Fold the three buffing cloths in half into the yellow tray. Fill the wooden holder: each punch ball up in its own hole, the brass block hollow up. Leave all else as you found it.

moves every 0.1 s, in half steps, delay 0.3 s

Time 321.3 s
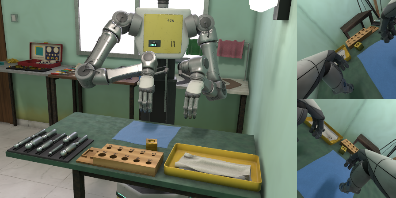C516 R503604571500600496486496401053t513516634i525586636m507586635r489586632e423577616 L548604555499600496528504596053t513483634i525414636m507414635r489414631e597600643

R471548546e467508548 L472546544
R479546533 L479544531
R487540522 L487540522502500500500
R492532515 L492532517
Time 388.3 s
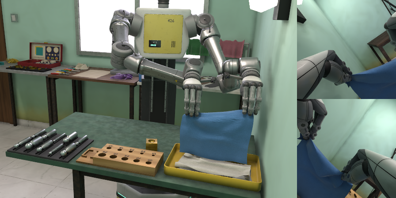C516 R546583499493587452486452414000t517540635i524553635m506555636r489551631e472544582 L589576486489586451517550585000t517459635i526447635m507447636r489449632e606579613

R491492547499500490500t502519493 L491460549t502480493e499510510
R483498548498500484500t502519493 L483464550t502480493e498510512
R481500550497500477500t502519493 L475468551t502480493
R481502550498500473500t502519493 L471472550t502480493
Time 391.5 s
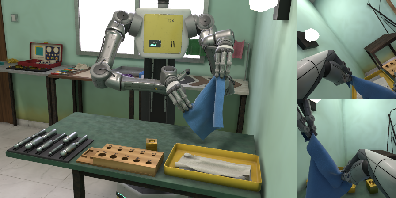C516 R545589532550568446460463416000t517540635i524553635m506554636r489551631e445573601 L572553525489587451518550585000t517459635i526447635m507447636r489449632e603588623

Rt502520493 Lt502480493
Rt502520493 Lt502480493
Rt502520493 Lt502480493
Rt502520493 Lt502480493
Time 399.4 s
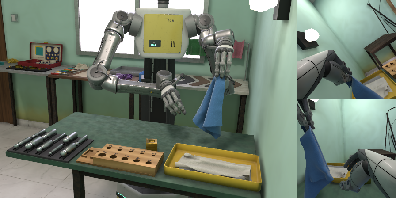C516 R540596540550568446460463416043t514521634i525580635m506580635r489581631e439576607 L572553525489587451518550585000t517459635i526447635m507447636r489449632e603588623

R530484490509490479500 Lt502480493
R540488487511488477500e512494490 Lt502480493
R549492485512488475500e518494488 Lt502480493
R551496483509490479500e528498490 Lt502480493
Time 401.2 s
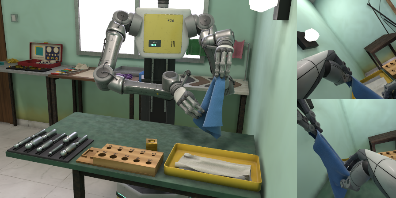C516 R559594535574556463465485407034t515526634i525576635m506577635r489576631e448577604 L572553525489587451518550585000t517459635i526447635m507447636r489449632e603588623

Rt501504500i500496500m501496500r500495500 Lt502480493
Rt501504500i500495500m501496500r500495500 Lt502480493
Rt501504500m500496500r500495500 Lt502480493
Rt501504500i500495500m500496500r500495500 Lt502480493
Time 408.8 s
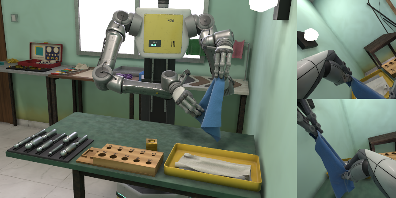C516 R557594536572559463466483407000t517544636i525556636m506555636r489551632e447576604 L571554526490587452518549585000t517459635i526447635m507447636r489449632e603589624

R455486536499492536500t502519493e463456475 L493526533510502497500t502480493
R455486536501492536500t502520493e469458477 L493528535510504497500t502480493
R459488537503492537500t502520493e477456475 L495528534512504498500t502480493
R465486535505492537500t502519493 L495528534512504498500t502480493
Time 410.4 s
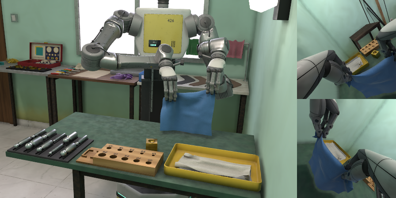C516 R530588560506598481507481402000t517544635i525556636m506555636r489551632e437548588 L569576549494598479528522593000t517459635i526447635m507447636r489449632e606595637

Rt502519493 Lt502480493
Rt502519493 Lt502480493
Rt502519493 Lt502480493
Rt502519493 Lt502480493
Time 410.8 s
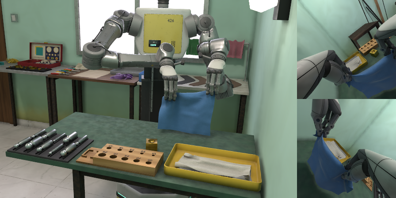C516 R530588561502598483509483402000t517544635i525556636m506555636r489551632e438547587 L570577549494598480529521594000t517459635i526447635m507447636r489449632e606595637

Rt502519493 Lt502480493
Rt502519493 Lt502480493
Rt502519493 Lt502480493
Rt502519493 Lt502480493
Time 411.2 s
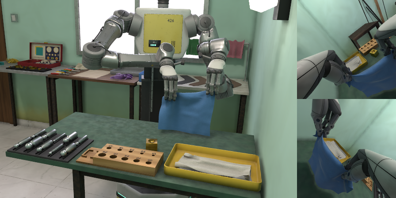C516 R530588561502598483509483402000t517544635i525556636m506555636r489551632e438547587 L570577549494598480529521594000t517459635i526447635m507447636r489449632e606595637

Rt502519493 Lt502480493
Rt502519493 Lt502480493
Rt502519493 Lt502480493
Rt502519493 Lt502480493
Rt502519493 Lt502480493
Rt502519493 Lt502480493
Rt502519493 Lt502480493
Rt502519493 Lt502480493
Rt502519493 Lt502480493
Rt502519493 Lt502480493
Rt502519493 Lt502480493
Rt502519493 Lt502480493
Rt502519493 Lt502480493
Rt502519493 Lt502480493
Rt502519493 Lt502480493
Rt502519493 Lt502480493
Rt502519493 Lt502481493
Rt502519493 Lt502481493
Rt502519493 Lt502480493
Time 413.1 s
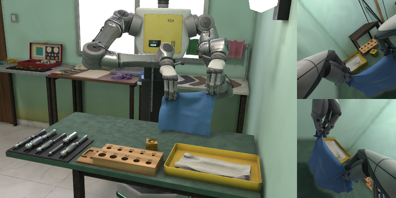C516 R530588561502598483509483402000t517544635i525556636m506555636r489551632e438547587 L570577549494598480529521594000t517459635i526447635m507447636r489449632e606595637

Rt502519493 Lt502480493
Rt502519493 Lt502480493
Rt502519493 Lt502480493
Rt502519493 Lt502480493
Rt502519493 Lt502480493
Rt502519493 Lt502480493
Rt502519493 Lt502480493
Rt502519493 Lt502480493
Rt502519493 Lt502480493
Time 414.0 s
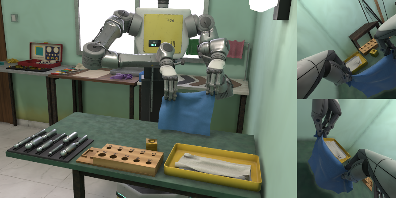C516 R530588561502598483509483402000t517544635i525556636m506555636r489551632e438547587 L570577549494598480529521594000t517459635i526447635m507447636r489449632e606595637

Rt502519493 Lt502480493
Rt502519493 Lt502480493
Rt502519493 Lt502480493
Rt502519493 Lt502480493
Rt502519493 Lt502480493
Rt502519493 Lt502480493
Rt502519493 Lt502480493
Rt502519493 Lt502480493
Rt502519493 Lt502480493
Rt502519493 Lt502480493
Rt502519493 Lt502480493
Rt502519493 Lt502480493
Rt502519493 Lt502480493
Rt502519493 Lt502480493
Rt502519493 Lt502480493
Rt502519493 Lt502480493
Rt502519493 Lt502480493
Rt502519493 Lt502480493
Rt502519493 Lt502480493
Rt502519493 Lt502480493
Rt502519493 Lt502480493
Rt502519493 Lt502480493
Rt502519493 Lt502480493
Rt502519493 Lt502480493
Rt502519493 Lt502480493
Rt502519493 Lt502480493
Rt502519493 Lt502480493
Rt502519493 Lt502480493
Rt502519493 Lt502480493
Rt502519493 Lt502480493
Rt502519493 Lt502480493
Rt502519493 Lt502480493
Rt502519493 Lt502480493
Rt502519493 Lt502480493
Rt502519493 Lt502480493
Rt502519493 Lt502480493
Rt502519493 Lt502480493
Rt502519493 Lt502480493
Rt502519493 Lt502480493
R499500506t502519493 L499500506t502480493
R501502510t502519493 L501502510t502480493
R503506519498500500500t502519493 L502508516t502481493
R507510523496498499500t502519493 L503510523t502481493
R508516529494498499500t502519493 L506516529t502480493
R507520533492498501500t502519493 L507520533t502480494
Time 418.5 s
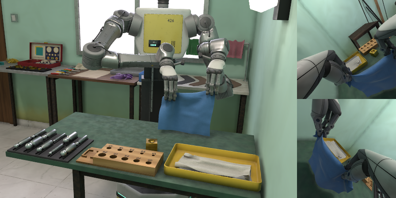C516 R530588562502598483509483402000t517544635i525556636m506555636r489551632e439547587 L570578550494598480529521594000t517459635i526447635m507447636r489449632e606596638

R509524540490498501500t502519493e513524508 L509526536t502480494
R511528540490496499500t502519493e513524510 L509530538t502480493
R509532540488496498500t502519493e512528512 L509536536498500502500t502481493
R509536540488496498500t502519493e512532514 L507538535496500501500t502481493
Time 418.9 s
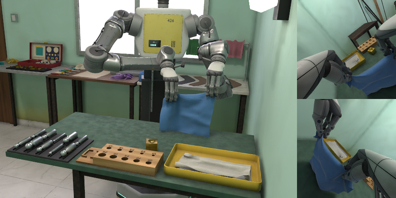C516 R532592567502598479510479403000t517544635i525556636m506555636r489551632e441551588 L571581555494598480529521594000t517459635i526447635m507447636r489449632e607598644

R509536540488496498500t502519493e514532516 L507538533496500501500t502481493
R508534542488496498500t502520493e516530516 L507538533496500501500t502481493
R508534542486498498500t502520493e518530517 L507538533496500501500t502481493
R508532542486498498500t502520493e520530517 L507536533496500501500t502481493
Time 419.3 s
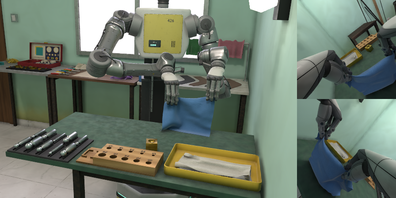C516 R534598574504596471512471405000t517544635i525556636m506555636r489551632e444557591 L573588562493597479528522593000t517459635i526447635m507447636r489449632e608602657

R510532542488496498500t502520493e520532517 L507536533496500501500t502481493
R511532540488496498500t502520493e520532517 L507538533t502481493
R511534540490496499500t502520493e520530519 L506536531498500500500t502480493
R509532538490498499500t502520493e520526519 L504532527498500500500t502480493
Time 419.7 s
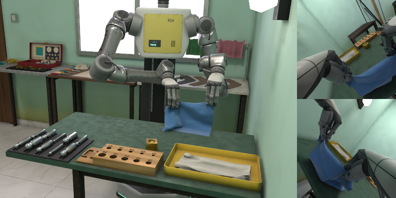C516 R536605582506592462514462409000t517544636i525556636m506555636r489551632e447564594 L575596568492597476528525593000t517459635i526447635m507447636r489449632e608604671

R507532533492498499500t502520493 L503530523t502480493
R506532529494498499500t502520493e507530523 L503526519t502480493
R505526523496498497500t502520493e498532528 L502522514t502480493
R503522519496498497500t502520493e494530527 L503516510t502480493
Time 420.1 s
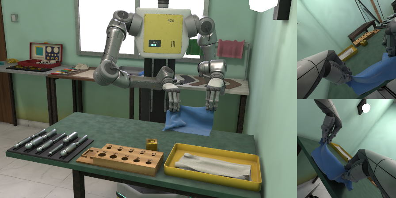C516 R538611590508589455515454412000t517544636i525556636m506555636r489551632e452570598 L576603574492596474528527592000t517459635i526447635m507447636r489449632e608604683

R502516514t502520493e493524523 L501512508t502480493
R501512510498498500500t502519493e493520521 L501506506t502480493
R499508506t502519493e494514515 L499504504t502480493
Rt502520493 Lt502480493
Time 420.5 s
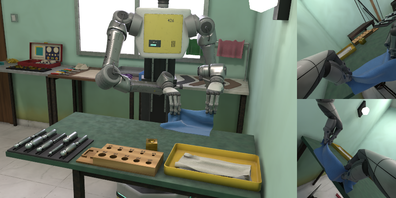C516 R540617594509587452516451414000t517544636i525556636m506555636r489551632e453576603 L577608577492596474528527592000t517459635i526447635m507447636r489449632e607604689

Rt502520493 Lt502480493
Rt502520493 Lt502480493
Rt502520493 Lt502480493
Rt502520493 Lt502480493
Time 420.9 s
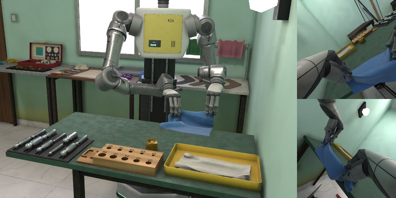C516 R540619595510587451517450415000t517544636i525556636m506555636r489551632e452579606 L577610578492596474528527592000t517459635i526447635m507447636r489449632e607604690

Rt502520493 Lt502480493
Rt502520493 Lt502480493
Rt502520493 Lt502481493
Rt502520493 Lt502481493
Rt502519493 Lt502480493
Rt502519493 Lt502480493
Rt502520493 Lt502480493
Rt502520493 Lt502480493
Rt502520493 Lt502480493
Rt502520493 Lt502480493
Rt502520493 Lt502480493
Rt502520493 Lt502480493
Rt502520493 Lt502480493
Rt502520493 Lt502480493
R499498504502500500500t502519493 Lt502480493
R501498506508500501500t502519493 Lt502480493
R503498508518500504500t502520493 L499498504t502480493
R503496508527502506500t502520493 L499500504502500498500t502480493
R503498508531502506500t502519493 L499504504504500499500t502480493
R502502502534504505500t502519493e497496495 L498506502506500499500t502480493
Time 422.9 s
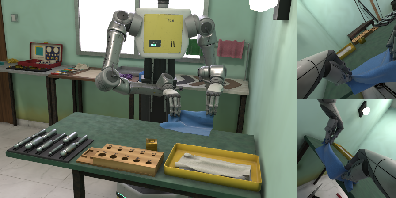C516 R540619596509588453517453414000t517544636i525556636m506555636r489551632e452579606 L577610578492596474528527592000t517459635i526447635m507447636r489449632e607604690

R500508498532504504500t502519493 L498508500506500499500t502480493
R499516496528504504500t502519493 L498508498506500499500t502480493
R497520495522504503500t502519493 L498508498504500499500t502480494
R497516495514504502500t502519493 L498506500502500498500t502481494
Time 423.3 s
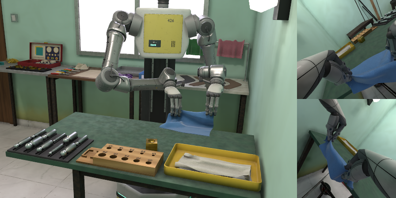C516 R541620598505596473517472405000t517544636i525556636m506555636r489551632e451579607 L577611578493597477528525593000t517459635i526447635m507447636r489449632e608604690

R498508498508502501500t502519493 L498504502t502481493
Rt502519493 Lt502481493
Rt502519493 Lt502481493
Rt502519493 Lt502481493
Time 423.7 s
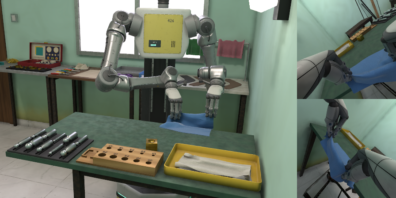C516 R540624597502599489515489402000t517544635i525556636m506555636r489551632e450580607 L577613578493598480528521593000t517459636i526447635m507447636r489449632e608604688

Rt502519493 Lt502481493
Rt502519493 Lt502481493
Rt502519493 Lt502481493
Rt502519493 Lt502481494
Rt502519493 Lt502481494
Rt502519493 Lt502481493
Rt502519493 Lt502481493
Rt502519493 Lt502481493
Rt502519493 Lt502481493
Rt502519493 Lt502481493
Rt502519493 Lt502481493
Rt502519493 Lt502480494
Rt502519493 Lt502480494
Rt502519493 Lt502480493
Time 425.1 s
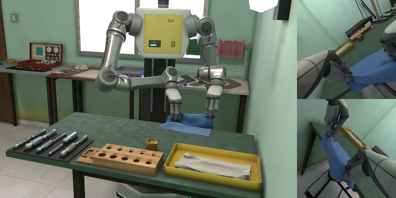C516 R540624597502599490514490402000t517544635i525556636m506555636r489551632e450580607 L577613578494598480528521594000t517459635i526447635m507447636r489449632e608604688

Rt502519493 Lt502481493
Rt502519493 Lt502481493
Rt502519493 Lt502481493
Rt502519493 Lt502481493
Rt502519493 Lt502481493
Rt502519493 Lt502481493
Rt502519493 Lt502481493
Rt502519493 Lt502481493
Rt502519493 Lt502481494
Rt502519493 Lt502481494
Rt502519493 Lt502481493
Rt502519493 Lt502481493
Rt502519493 Lt502481493
Rt502519493 Lt502481493
Rt502519493 Lt502481493
Rt502519493 Lt502481493
Rt502519493 Lt502481494
Rt502519493 Lt502480494
Rt502519493 Lt502480494
Rt502519493 Lt502481493
Rt502519493 Lt502481493
Rt502519493 Lt502481493
Rt502519493 Lt502481493
Rt502519493 Lt502481493
Rt502519493 Lt502481493
Rt502519493 Lt502481493
Rt502519493 Lt502481493
Rt502519493 Lt502481493
Rt502519493 Lt502481494
Rt502519493 Lt502481494
Rt502519493 Lt502481493
Rt502519493 Lt502481493
Rt502519493 Lt502481493
Rt502519493 Lt502481493
Rt502519493 Lt502481493
Rt502519493 Lt502481494
Rt502519493 Lt502481494
Rt502519493 Lt502481494
Rt502519493 Lt502481493
Rt502519493 Lt502481493
Rt502519493 Lt502481493
Rt502519493 Lt502481493
R498500498498502500500t502519493 L496498497t502481493
R497500494t502519493 L495496491t502481493
R494500485498504500500t502519493 L490496482t502481494
R491500477496504499500t502519493e493490491 L487494474498500500500t502481494
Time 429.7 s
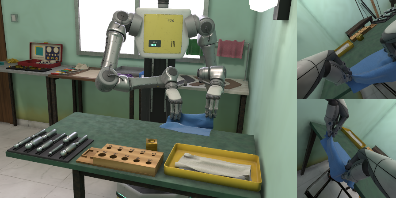C516 R540624597502599490514490402000t517544635i525556636m506555636r489551632e450580607 L577613578494598480528521594000t517459635i526447635m507447636r489449632e608604688

R490500472494504499500t502519493e491488491 L484492468t502481494
R488498470492504499500t502519493e491488493 L483492465496500501500t502481493
R488498470492504499500t502519493e491490493 L483490465t502481493
R488498472490502499500t502519493 L482492467t502481493
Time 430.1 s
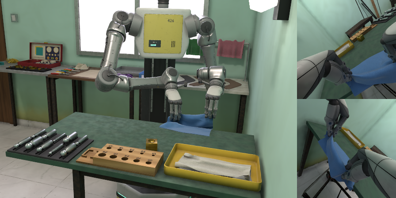C516 R540624594502599488512488401000t517544635i525556636m506555636r489551632e449579607 L576613574494598480529521593000t517459635i526447635m507447636r489449632e607605684

R489498474492502499500t502519493 L486492470498500500500t502481493
R493498481492502499500t502519493 L489494478t502481493
R495498489t502519493 L491494489498500500500t502481493
Rt502519493 Lt502481494
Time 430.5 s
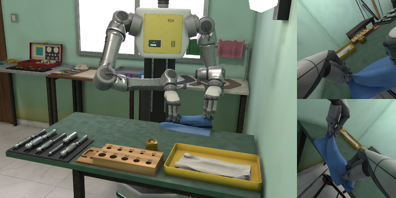C516 R538624588502599484510484402000t517544635i525556636m506555636r489551632e447577605 L573611568493597478528523593000t517459635i526447635m507447636r489449632e605605676

Rt502519493 L498498500t502481494
Rt502519493 Lt502481493
Rt502519493 Lt502481493
Rt502519493 Lt502481493
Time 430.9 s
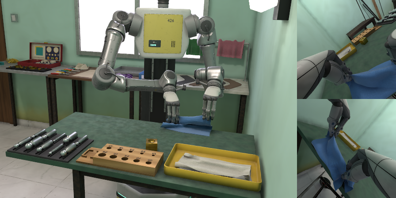C516 R537624584502598480509480402000t517544635i525556636m506555636r489551632e446577605 L571611563493597477528524593000t517459635i526447635m507447636r489449632e603605673

Rt502519493 Lt502481493
Rt502519493 Lt502481493
Rt502519493 Lt502481493
Rt502519493 L500500502t502481494
Rt502519493 Lt502480494
Rt502519493 Lt502480494
Rt502519493 Lt502481493
Rt502519493 Lt502481493
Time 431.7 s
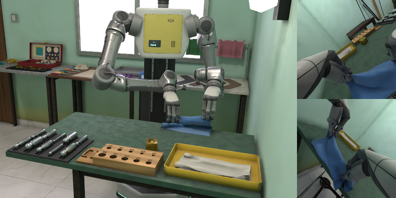C516 R537624584502598480509479403000t517544635i525556636m506555636r489551632e446577605 L571611563493597477528524593000t517459635i526447635m507447636r489449632e603605673

Rt502519493 Lt502481493
Rt502519493 Lt502481493
Rt502519493 Lt502481493
Rt502519493 Lt502481493
Rt502519493 Lt502481493
Rt502519493 Lt502481493
Rt502519493 Lt502481493
Rt502519493 Lt502481493
Rt502519493 Lt502481494
Rt502519493 Lt502481494
Rt502519493 Lt502481493
Rt502519493 Lt502481493
Rt502519493 Lt502481493
Rt502519493 Lt502481493
Rt502519493 Lt502481493
Rt502519493 Lt502481493
Rt502519493 Lt502481494
Rt502519493 Lt502480494
Rt502519493 Lt502480494
Rt502519493 Lt502481493
Rt502519493 Lt502481493
Rt502519493 Lt502481493
Rt502519493 Lt502481493
Rt502519493 Lt502481493
Rt502519493 Lt502481493
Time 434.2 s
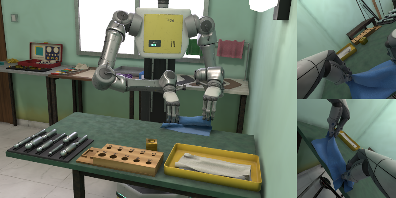C516 R537624584502598480509479403000t517544635i525556636m506555636r489551632e446577605 L571611563493597477528524593000t517459635i526447635m507447636r489449632e603605673

Rt502519493 Lt502481493
Rt502519493 Lt502481493
Rt502519493 Lt502481493
Rt502519493 Lt502481493
Rt502519493 Lt502481494
Rt502519493 Lt502481494
Rt502519493 Lt502481493
Rt502519493 Lt502481493
Rt502519493 Lt502481493
Rt502519493 Lt502481493
Rt502519493 Lt502481493
Rt502519493 Lt502481493
Rt502519493 Lt502481494
Rt502519493 Lt502480494
Rt502519493 Lt502481494
Rt502519493 Lt502481493
Rt502519493 Lt502481493
Rt502519493 Lt502481493
Rt502519493 Lt502481493
Rt502519493 Lt502481493
Rt502519493 Lt502481493
Rt502519493 Lt502481493
Rt502519493 Lt502481493
Rt502519493 Lt502481493
Rt502519493 Lt502481494
Rt502519493 Lt502481494
Rt502519493 Lt502481493
Rt502519493 Lt502481493
Rt502519493 Lt502481493
Rt502519493 Lt502481493
Rt502519493 Lt502481493
Rt502519493 Lt502481493
Rt502519493 Lt502481494
Rt502519493 Lt502480494
Rt501514495i499492497m500498498r500504501 Lt502481494
Rt498495499i501509501m501514500r500516502 Lt502481493
Rt496475499i501526500m501524500r500533501 Lt502481493
Rt495469499i499529499m500527500r500536500 Lt502481493
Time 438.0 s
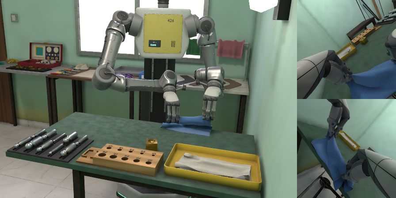C516 R537624584502598480509479403000t517544635i525556636m506555636r489551632e446577605 L571611563493597477528524593000t517459636i526447635m507447636r489449632e603605673

Rm500517499r500522498 Lt502481493
Rt498488499i499512499m500512499 Lt502481493
Lt502481493
Ri500502500 Lt502481493
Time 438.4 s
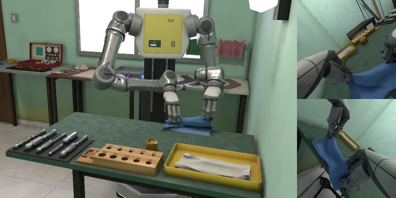C516 R537624584502598480509479403035t514525635i526577637m507576636r489581633e446577605 L571611563493597477528524593000t517459635i526447635m507447636r489449632e603605673

Lt502481493
Lt502481493
Lt502481494
R500496502 Lt502481494
R499494504498500500500 Lt502481494
R499494504496500499500 Lt502481493
R501494506494500499500 Lt502481493
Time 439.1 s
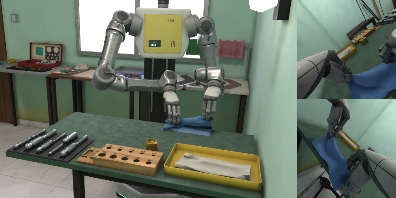C516 R537624584502598480509479403059t512513634i525588635m507588635r489589632e446577605 L571611563493597477528524593000t517459635i526447635m507447636r489449632e603605673

R501492506492500499500 Lt502481493
R499488506490498499500 Lt502481493
R499486506486496500500 Lt502481493
R499484506484496500500 Lt502481493
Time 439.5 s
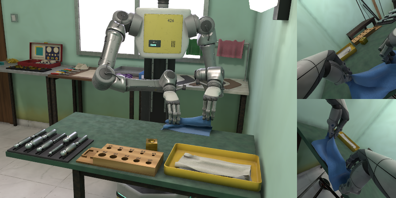C516 R537623584502597477508477403059t512513634i525588635m507588635r489589632e447577605 L571611563493597477528524593000t517459635i526447635m507447636r489449632e603605673

R501484508482498497500e506498497 Lt502481494
R501484510482498497500e506498497 Lt502481494
R500484512480498497500e506500499 Lt502481494
R500486516480496497500e506502501 Lt502481493
